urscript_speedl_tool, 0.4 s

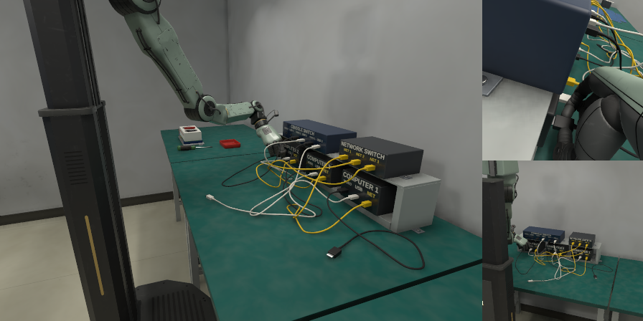R 177 370 1210, 33 94 7, 20 0 -98, 4, tips 18 40 128, 24 72 130, 8 54 75, -13 52 67. Base. Camera 1211, -1 30 95, 100 2 0

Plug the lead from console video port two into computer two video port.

speedl(in_tool([0.012, 0.000, 0.004, 0.00, 0.01, 0.01]), a=5)
rq_move(255)
set_thumb([0.000, 0.000, 0.000])
set_index([0.000, 0.000, 0.000])
set_middle([0.000, 0.000, 0.000])
set_ring([0.000, 0.000, 0.000])
set_base([0.000, 0.000, 0.000])
